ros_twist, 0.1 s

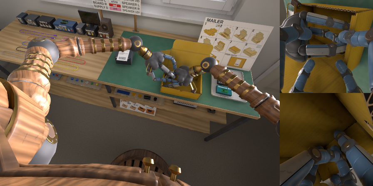R 675 -32 786, 1 60 -80, 0 80 60, 0, tips 0 25 159, 29 8 189, -1 28 185, -29 7 189. L 674 -12 876, 1 -75 -66, -72 45 -53, 79, tips 0 47 177, 52 0 179, 0 -52 179, -49 -4 178. Base. Camera 98 18 1543, 50 14 -85, 26 -97 0

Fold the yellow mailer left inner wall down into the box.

right_twist: {linear: {x: 0.000, y: 0.000, z: 0.000}, angular: {x: 0.00, y: 0.00, z: 0.00}}
right_gripper: {position: 0.000}
right_thumb: {thumb_x: 0.000, thumb_y: 0.000, thumb_z: 0.000}
right_index: {index_x: 0.017, index_y: -0.005, index_z: 0.005}
right_middle: {middle_x: 0.000, middle_y: 0.000, middle_z: 0.000}
right_ring: {ring_x: -0.012, ring_y: -0.008, ring_z: 0.002}
left_twist: {linear: {x: -0.001, y: -0.003, z: -0.036}, angular: {x: 0.00, y: 0.00, z: 0.00}}
left_gripper: {position: 0.086}
left_thumb: {thumb_x: 0.000, thumb_y: 0.012, thumb_z: 0.005}
left_index: {index_x: 0.000, index_y: 0.000, index_z: 0.000}
left_middle: {middle_x: 0.000, middle_y: 0.000, middle_z: 0.000}
left_ring: {ring_x: -0.007, ring_y: 0.011, ring_z: 0.003}
cmd_vel: {linear: {x: 0.000, y: 0.000}, angular: {z: 0.00}}
